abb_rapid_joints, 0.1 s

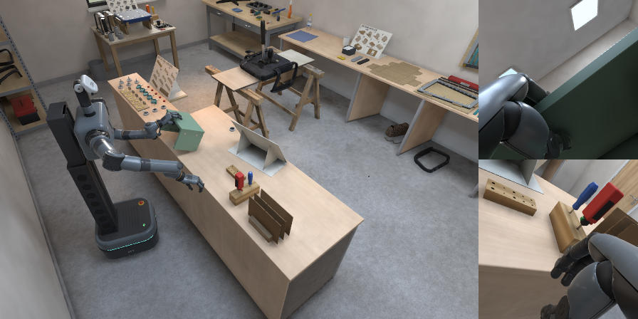R joints 91 96 -118 102 -129 26 -108, 556 -421 100, 13 -2 -99, 96 -26 13, 36, tips 17 21 124, 26 73 125, 6 73 124, -15 73 121. L joints -7 17 -23 112 -82 -35 89, 580 172 215, 88 15 -45, -45 -7 -89, 9, tips 17 -34 123, 25 -60 124, 6 -59 125, -14 -59 121. Torso joints 626. Base. Camera 400 -1680 1466, 24 70 -67, 95 -33 1
T_ROB_R: MoveAbsJ [90.9,95.6,-118.1,101.9,-128.9,26.2,-108.0], vmax, fine, tool0;
T_ROB_R: g_MoveTo 36.0;
T_ROB_R: Set_thumb [16.6,20.5,123.6];
T_ROB_R: Set_index [25.9,73.0,124.8];
T_ROB_R: Set_middle [5.6,73.1,124.4];
T_ROB_R: Set_ring [-14.9,73.1,120.9];
T_ROB_L: MoveAbsJ [-6.6,17.0,-23.5,111.5,-82.4,-35.1,89.2], vmax, fine, tool0;
T_ROB_L: g_MoveTo 9.1;
T_ROB_L: Set_thumb [16.7,-34.0,123.0];
T_ROB_L: Set_index [24.6,-59.5,124.4];
T_ROB_L: Set_middle [5.6,-59.5,124.7];
T_ROB_L: Set_ring [-13.7,-59.2,120.8];
Set_torso [626.0];
Set_base [0.0,0.0,0.0];

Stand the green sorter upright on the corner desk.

T_ROB_R: MoveAbsJ [90.9,95.4,-118.1,101.9,-129.0,26.3,-107.9], vmax, fine, tool0;
T_ROB_R: g_MoveTo 35.9;
T_ROB_R: Set_thumb [16.7,20.6,123.6];
T_ROB_R: Set_index [25.5,73.0,124.8];
T_ROB_R: Set_middle [5.6,73.3,124.4];
T_ROB_R: Set_ring [-14.8,73.6,121.1];
T_ROB_L: MoveAbsJ [-9.6,23.7,-25.8,109.6,-100.4,-41.0,111.3], vmax, fine, tool0;
T_ROB_L: g_MoveTo 0.0;
T_ROB_L: Set_thumb [23.7,-78.1,96.9];
T_ROB_L: Set_index [22.6,-32.7,110.4];
T_ROB_L: Set_middle [5.6,-42.6,115.8];
T_ROB_L: Set_ring [-12.7,-51.7,118.0];
Set_base [0.1,0.0,0.0];
